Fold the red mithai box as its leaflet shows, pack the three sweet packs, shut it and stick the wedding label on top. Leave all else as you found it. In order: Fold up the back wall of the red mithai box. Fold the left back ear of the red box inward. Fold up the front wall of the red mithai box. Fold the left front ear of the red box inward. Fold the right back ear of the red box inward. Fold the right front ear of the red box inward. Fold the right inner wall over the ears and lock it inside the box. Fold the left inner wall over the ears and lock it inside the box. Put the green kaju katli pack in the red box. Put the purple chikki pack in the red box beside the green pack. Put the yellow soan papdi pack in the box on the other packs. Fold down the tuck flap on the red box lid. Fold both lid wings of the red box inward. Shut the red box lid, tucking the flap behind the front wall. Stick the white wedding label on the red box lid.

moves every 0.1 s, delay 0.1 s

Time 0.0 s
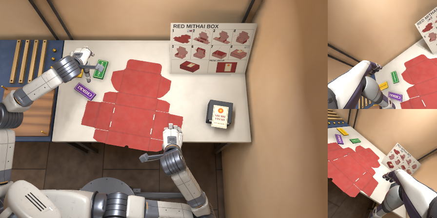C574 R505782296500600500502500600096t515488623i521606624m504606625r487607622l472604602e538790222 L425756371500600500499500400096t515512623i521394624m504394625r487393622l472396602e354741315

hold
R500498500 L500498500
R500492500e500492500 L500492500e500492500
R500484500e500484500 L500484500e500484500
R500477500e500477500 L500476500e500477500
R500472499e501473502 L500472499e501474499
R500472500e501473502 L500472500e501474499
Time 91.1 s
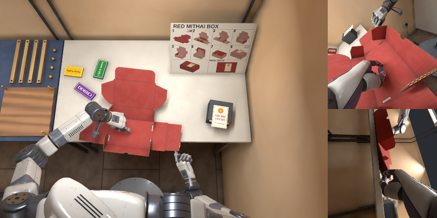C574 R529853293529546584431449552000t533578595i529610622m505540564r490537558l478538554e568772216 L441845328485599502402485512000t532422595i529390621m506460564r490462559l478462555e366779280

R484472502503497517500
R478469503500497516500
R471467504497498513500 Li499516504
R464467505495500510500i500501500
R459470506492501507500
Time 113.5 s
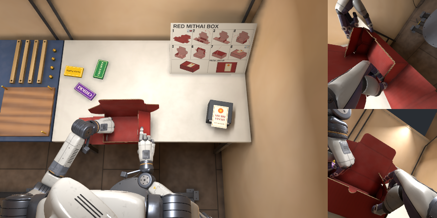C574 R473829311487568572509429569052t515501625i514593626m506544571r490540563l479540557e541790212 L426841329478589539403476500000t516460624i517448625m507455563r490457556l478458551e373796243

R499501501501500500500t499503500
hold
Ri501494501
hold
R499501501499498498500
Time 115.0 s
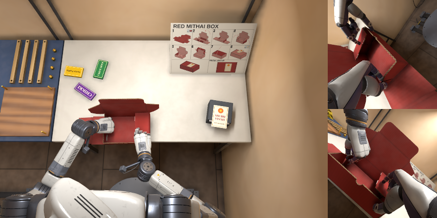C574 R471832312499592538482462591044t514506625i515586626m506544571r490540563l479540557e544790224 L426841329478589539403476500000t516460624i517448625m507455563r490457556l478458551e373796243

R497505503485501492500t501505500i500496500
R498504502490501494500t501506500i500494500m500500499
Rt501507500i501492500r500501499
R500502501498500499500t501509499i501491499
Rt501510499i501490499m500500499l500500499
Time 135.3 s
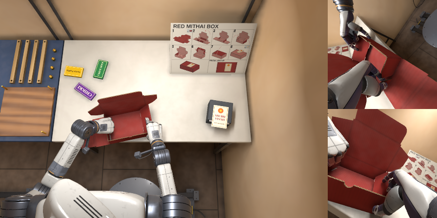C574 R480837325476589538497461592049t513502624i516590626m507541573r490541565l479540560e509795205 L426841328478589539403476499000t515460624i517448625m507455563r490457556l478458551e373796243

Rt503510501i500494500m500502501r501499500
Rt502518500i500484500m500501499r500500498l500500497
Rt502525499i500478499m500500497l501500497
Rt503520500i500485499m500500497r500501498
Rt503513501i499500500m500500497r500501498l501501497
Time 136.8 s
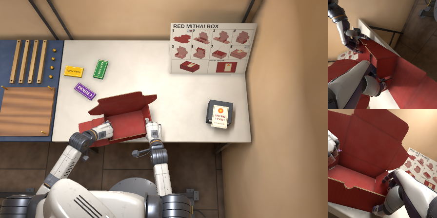C574 R479838325477590537499462593050t513501624i516587626m506544568r489544561l479540555e506795205 L426841328485575565402482498000t515460624i517448625m507455563r490457556l478458551e369795231

L499508498514502498500
L500507498513501498500
R501513498 L499507498512501498500
L500507499512502498500
L499507499510502498500
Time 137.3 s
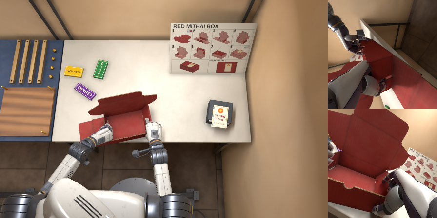C574 R479838325477590536499462593050t513501624i516586626m506544568r490544561l478540556e506795205 L426841328490557581401488496000t515459624i517448625m507455563r490457556l478458551e365793222

L499507499508501499500
hold
L499508499504501502500
hold
hold
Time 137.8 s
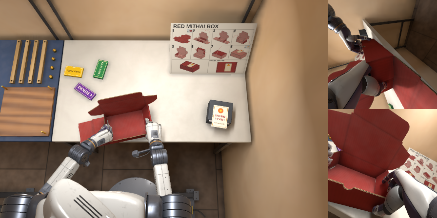C574 R479838325477590537499462592049t513501624i516586626m506543568r490544561l478540556e506795205 L426841328492554583400491496000t515459624i517448625m507455563r490457556l478458551e363793222

hold
R501512498497498501500t503508501i500499500
R501510496496494502500t502501501i499506500m500500502r500497502l501500501
R500508495495488502500t502491500i499515499m500500505r500498502l501499502e553500514
R500506494494484502500t502486498i500517498m500500506r500499502l500499504e566497521
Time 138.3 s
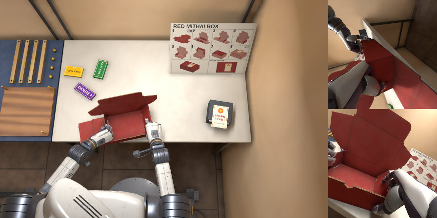C574 R479838324474591533493464593050t514502625i515589626m506544568r490543562l479539556e511795206 L426841328492555583400491496000t515459624i517448625m507455563r490457556l478458551e364793222

R501504494493481501500i500515497m500500506r500500502l500500502e570492528
R503500493493481500500r500499503l500500502e565487531
R506490493493481498500i500503499 Lt502462477i508537475
R510480493494482496500i499500500m500500504r501498503
R514471494495482495500i499500500m500500502
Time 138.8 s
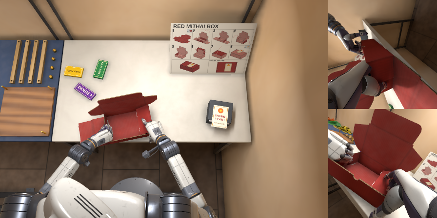C574 R480835320469594515464473590072t515488623i515606624m506544575r490542565l478539560e540792218 L426841328492554584400491496000t515459624i517448625m507455563r490457556l478458551e363793222

R515470495497482495500i500499500m500500499r500499501
R517475499501481497500
R518482503505481500500
R520487506507481502500
R519490507508482503500
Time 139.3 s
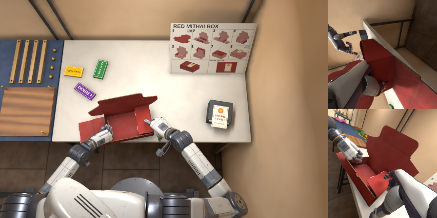C574 R488823319470595508435474572072t515488623i515605623m506543574r490540567l479539560e567774234 L427841328492554584400491496000t515459624i517448625m507455563r490457556l478458551e363793222

R517495508509484506500e518479512
R514501508509486510500
R512506508510488513500
R511508508510489515500
R508510509511490516500
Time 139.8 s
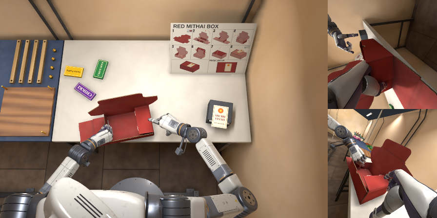C574 R495822322456589513427456552072t515488623i515605623m506543574r490540567l479539560e571770236 L427841328492554584400491496000t515459624i517448625m507455563r490457556l478458551e363793222

R506512511511491516500
R502513513511493516500
R499514516510495516500
R497512515509496514500
R498510512507497511500
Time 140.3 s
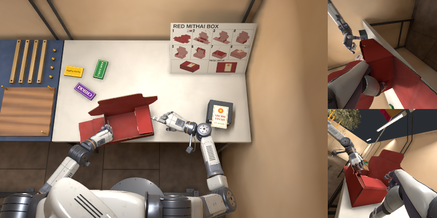C574 R496827328432570521437429533072t515488623i515605623m506543574r490540567l479539560e556784237 L427841328492554584400491496000t515459624i517448625m507455563r490457556l478458551e363793222

R499506507
hold
R499501501500500500500
hold
hold
R500501501
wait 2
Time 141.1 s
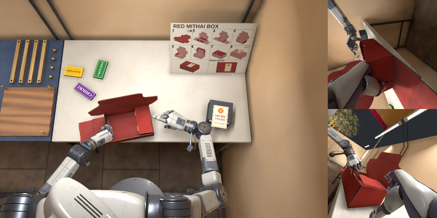C574 R495829331426564523442423528072t515488623i515605623m506543574r490540567l479539560e549788242 L427841328492554584400491496000t515459624i517448625m507455563r490457556l478458551e363793222

hold
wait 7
R496500501500498498500t500501501i500499501
R492500501501496496500t500504501i500497501
R486499502501494493500
R483500503501493491500t500504501i500495501e506494512
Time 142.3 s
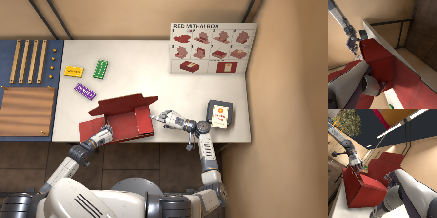C574 R493829330428566521439425526069t515489623i515603624m506543574r490540567l479539560e550787243 L427841328492554584400491496000t515459624i517448625m507455563r490457556l478458551e363793222

R482499503502492490500t500505502i500493502r500500499
R483499503502492490500t500510503i500487503m500500498r500500498l500501498
R484500503502492489500t500503500i500497500m500501500r500500499l500501500
R485502503502492489500i500499499m500500501
R488503503502493488500t500498498m500500501r500500501l501500501
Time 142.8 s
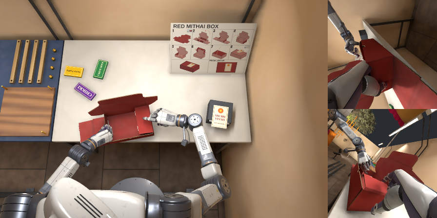C574 R485829331438577514424436515055t515498626i515593626m506544574r490540565l478539559e552785249 L427841328492554584400491496000t515459624i517448625m507455563r490457556l478458551e363793222

R490504502502493488500t500502499i500497499
R492503502503494488500t500504500
R492504502503494488500t500506500i500495500
R492504501502494487500t500505500
R493504501502495486500t500505500i500495500
